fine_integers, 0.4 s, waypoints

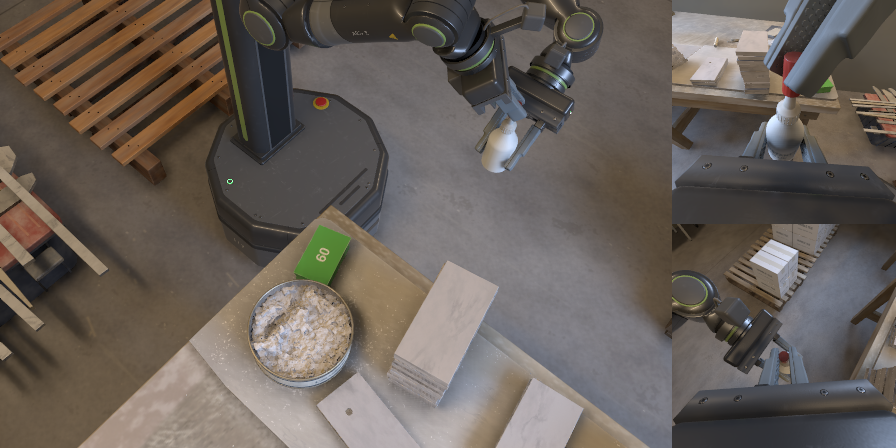R 578 -113 1026, 48 39 -78, 63 -78 -1, 13. L 580 -121 924, 3 -85 -52, -100 -3 -1, 41. Camera 768 -708 1698, -33 37 -87, 75 66 0
57779,-11296,102575,-26137,-9261,-9050,1289,57963,-12128,92401,16277,-15869,9232,4140

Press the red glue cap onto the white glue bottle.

57773,-11359,100723,-26147,-9266,-9051,42,57963,-12116,92422,16274,-15867,9236,3290
